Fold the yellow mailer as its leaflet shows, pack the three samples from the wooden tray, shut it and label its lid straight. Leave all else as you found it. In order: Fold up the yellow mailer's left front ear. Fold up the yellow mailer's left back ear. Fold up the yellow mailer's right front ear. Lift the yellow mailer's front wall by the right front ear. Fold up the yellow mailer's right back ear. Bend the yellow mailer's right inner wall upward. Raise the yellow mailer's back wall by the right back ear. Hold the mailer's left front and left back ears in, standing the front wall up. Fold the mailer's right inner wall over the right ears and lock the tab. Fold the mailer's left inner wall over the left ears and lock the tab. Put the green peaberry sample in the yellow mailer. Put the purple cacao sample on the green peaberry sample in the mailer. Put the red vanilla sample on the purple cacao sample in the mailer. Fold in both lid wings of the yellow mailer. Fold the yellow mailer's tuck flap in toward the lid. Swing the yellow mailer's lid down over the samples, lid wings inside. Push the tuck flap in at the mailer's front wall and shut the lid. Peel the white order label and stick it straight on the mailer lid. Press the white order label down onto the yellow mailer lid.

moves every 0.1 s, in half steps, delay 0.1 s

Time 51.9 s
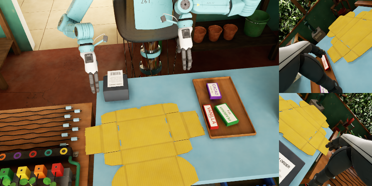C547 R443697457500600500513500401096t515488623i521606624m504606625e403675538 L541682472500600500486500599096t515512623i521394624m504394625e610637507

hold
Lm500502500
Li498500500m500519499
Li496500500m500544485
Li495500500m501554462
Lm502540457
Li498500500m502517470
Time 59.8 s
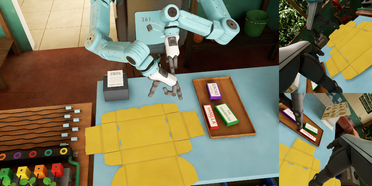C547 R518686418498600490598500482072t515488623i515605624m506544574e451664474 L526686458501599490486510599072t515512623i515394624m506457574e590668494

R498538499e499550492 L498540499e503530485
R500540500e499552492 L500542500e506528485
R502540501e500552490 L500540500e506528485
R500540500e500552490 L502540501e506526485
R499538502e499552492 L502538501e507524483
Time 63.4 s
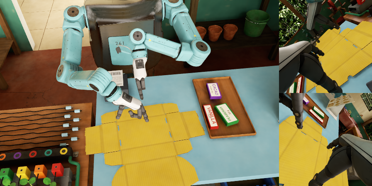C547 R484703407498600490599500484072t515488623i515605624m506544574e416686458 L492702447502599490485510598072t515512623i515394624m506457574e557679477

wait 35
R500516500t500502501i500498501 L498504499t500499500i500501500
R502532501i500496502 L495508497t500493502i500507502m500500499e501492498
R502540501t500501500i500495501 L492512497t500498500i500501500m500500501e502486497
R502538501t500506501i500490502m500500499 L495512497t500495501i500504501m500500501e502486497
R503538500t500503501i500497500m501500500 L495512497t500495501i500506501m500499500e502488497
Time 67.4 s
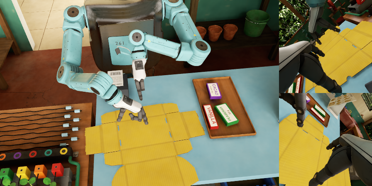C547 R484709407498600490599500484067t515489623i515600625m506544574e416690459 L491704447502599490485510598066t515508624i516398625m506457574e557677477

R503540500t500506501i500497500m501500500 L495510497t500496501i500505501m500500499e501488498
R503538500m500500501 L495510497t500495501i500505501e500488497
R502538501i500497500m499500500 L494510498t500488502i500511502m500500497e500488497
R502540501t500503500 L495512497t500498499i500503499m500500501e500490497
R501538498t500504500i500496500 L495510497t500501499e498488499
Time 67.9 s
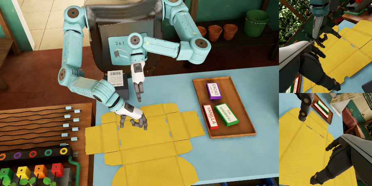C547 R485719407498600490599500484057t515496625i515594625m506544574e415695461 L490707446502599490485510598050t515498626i516410627m506456572e557674476

R500538500t500504500 L494510498t500503499i500498499m500500502e497488498
R502538501t500503500 L494510498t500498500i500503497e497488498
R502538501i500497500 L495512497t500497500e497492498
R501536498t500507500i500491500m500500498 L495512497i500505493e497490498
R500536500t500500499i500501500m501500500 L495512497t500498499e497494498
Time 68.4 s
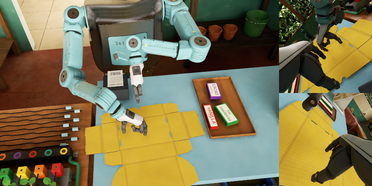C547 R485729407498600490599500484050t515501625i515589625m506544574e416699464 L488710445502599490485510598048t516498625i516412623m506456574e557672475

R500532500t500501500i500499500 L493512495t499496495i499504493
R497530500t500499500i500506500m500500501 L493514495
Ri500507500 L495516494t500496492i500504493
Rt500501500i500509500 L495518494t500495491
Ri500510499 L495520494t500495492i501504494
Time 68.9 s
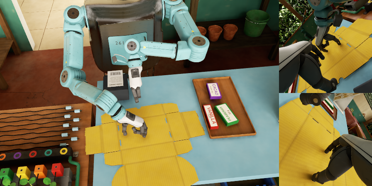C547 R486731407499599489599499484047t515502624i515585626m506544574e416700464 L487713445502599490485510598038t515492618i515419612m506456574e555673475

Rt501500500i501511499 L493526493t500495492
Ri501509499 L491536491t500495494
L489560492t500498500i500502499m500500499
Rt501502501 L489576492t501494499i501507498m500500497e488536506
Rt501502501i500501500 L492556494t501499498i499500500m500501500e492524504
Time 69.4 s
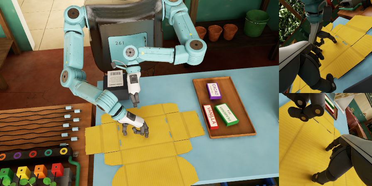C547 R486731407498599490599500484052t514502624i515595625m506544574e416699464 L484724444502599490485510598029t515484609i516424607m506456574e553680476

Rt502502501 L496522495i500498501m500500501
Ri500500501
Rt502502501i500499501
Rt501504501i500495501
Rt501510500i500489500m500500498
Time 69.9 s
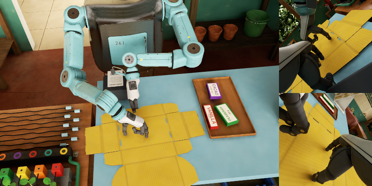C547 R486731407498599490599500484052t514502625i515594626m506544574e416699464 L483729443502599490485510598028t516483607i516423608m506456574e552681476

Rt501519500i501480500m500500497
Rt502530498i502470499m500500497 L502502494
Rt502526498i502475499m500500497
Rt502515499i502488499m500500497
R494532501t502501500i501500500m500500497
Rt501495501i500505501m500500497
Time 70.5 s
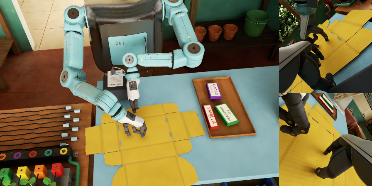C547 R486731407499599489599499484026t514519624i515576625m506544569e416700464 L484729443502599490485510598028t516483607i516423608m506456574e552681476

Rt501492501i500507501m500500497
Rt501489501i500509500m500500497 L500508497
Rt501488501i500511500m500500499 L501518498
Rt501487501i500511500m500500502 L501524498
Rm500500504 L500526497
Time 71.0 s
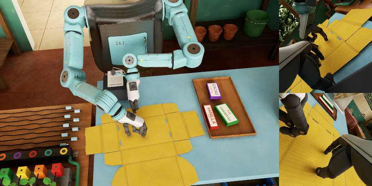C547 R486731407499599489599499484030t513518624i515582626m506544565e416699464 L484731443502599490485510598028t516483607i516423608m506456574e552682477

Rt502487501i500506500m500500504 L498522499
Rm500500503
Ri500504500m500500502 L500504497
Rt502487500m500500502
Rm500500502
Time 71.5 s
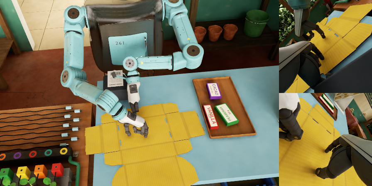C547 R487731407499599489599500484033t513517624i515587626m506544571e416699464 L484735443502599490485510598028t516483607i516423608m506456574e552684477

hold
R490530500502500501500
Ri500503500m500500501 L500502497
L500504497
L500506497
hold
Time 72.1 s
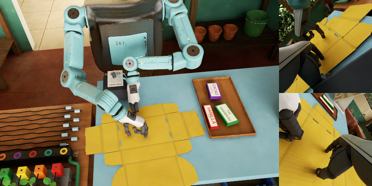C547 R487731407499599489599499484034t513517624i515587626m506544573e416700464 L484735443502599490485510598028t516483607i516423608m506456574e552684477

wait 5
L498502499
hold
hold
hold
L500504497
L500506497
hold
hold
